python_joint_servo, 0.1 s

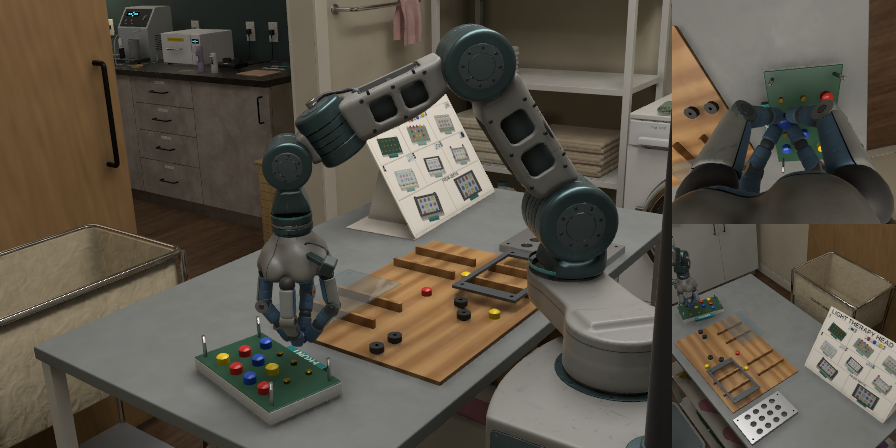R joints 42 -84 24 99 0 58 15, 481 153 97, 0 -1 -100, 90 44 0, 14, tips 0 -15 156, 16 0 156, 0 18 157, -17 0 157. Torso joints 583. Base. Camera -276 959 634, 61 -73 -32, -78 -63 -5
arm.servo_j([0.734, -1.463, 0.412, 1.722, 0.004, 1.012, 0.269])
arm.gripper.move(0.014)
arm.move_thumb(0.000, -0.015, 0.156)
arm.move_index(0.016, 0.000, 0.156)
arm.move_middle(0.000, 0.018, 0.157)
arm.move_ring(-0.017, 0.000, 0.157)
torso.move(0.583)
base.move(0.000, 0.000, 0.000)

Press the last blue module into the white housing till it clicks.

arm.servo_j([0.670, -1.456, 0.480, 1.693, 0.002, 0.965, 0.250])
arm.gripper.move(0.001)
arm.move_thumb(0.000, -0.002, 0.149)
arm.move_index(-0.004, 0.000, 0.145)
arm.move_middle(0.000, -0.004, 0.144)
arm.move_ring(0.004, 0.000, 0.144)
